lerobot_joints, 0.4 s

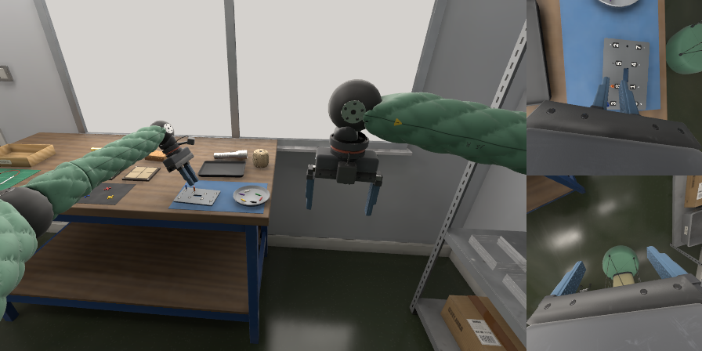R joints 96 36 -81 118 -81 99 -98, 639 -49 230, 0 0 -100, 0 -100 0, 110. L joints 77 44 -70 54 106 -91 -89, 973 450 52, -7 -50 -86, -99 15 0, 18. Torso joints 616. Camera 155 20 551, 86 17 -47, 19 -98 0
{"right_j1.pos": 95.7, "right_j2.pos": 36.4, "right_j3.pos": -81.2, "right_j4.pos": 117.8, "right_j5.pos": -80.7, "right_j6.pos": 98.5, "right_j7.pos": -97.7, "right_grip.pos": 100, "left_j1.pos": 76.6, "left_j2.pos": 43.7, "left_j3.pos": -70.3, "left_j4.pos": 54.3, "left_j5.pos": 106.1, "left_j6.pos": -91.5, "left_j7.pos": -88.9, "left_grip.pos": 17, "t1.pos": 616.1}

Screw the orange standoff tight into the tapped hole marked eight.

{"right_j1.pos": 95.7, "right_j2.pos": 36.5, "right_j3.pos": -81.2, "right_j4.pos": 117.8, "right_j5.pos": -80.7, "right_j6.pos": 98.5, "right_j7.pos": -97.7, "right_grip.pos": 100, "left_j1.pos": 79.7, "left_j2.pos": 47.0, "left_j3.pos": -69.6, "left_j4.pos": 60.7, "left_j5.pos": 107.5, "left_j6.pos": -94.4, "left_j7.pos": -83.9, "left_grip.pos": 17, "t1.pos": 616.2}
